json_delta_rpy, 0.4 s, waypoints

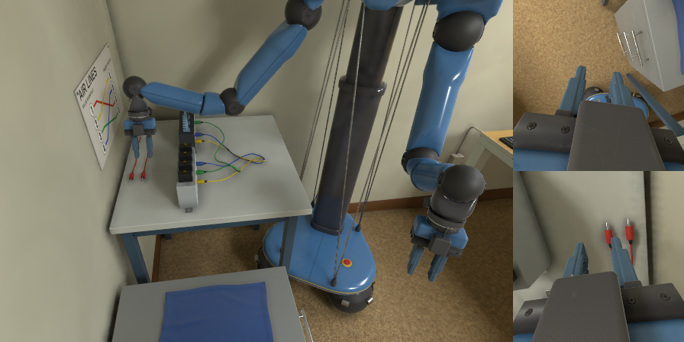R 439 -630 105, 24 12 -96, 53 -85 3, 33. L 578 260 141, 25 0 -97, -1 -100 0, 33. Base. Camera 1120 59 745, -73 -29 -62, -39 92 3

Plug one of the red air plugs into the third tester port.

{"right": {"position": {"x": -6.4, "y": -26.6, "z": -57.1}, "rotation": {"roll": 1.0, "pitch": 1.2, "yaw": 1.2}}, "left": {"rotation": {"roll": 0.1, "pitch": -0.1, "yaw": 0.1}}, "base": {"forward": 0.0, "left": -0.1, "turn_left": 0.0}}
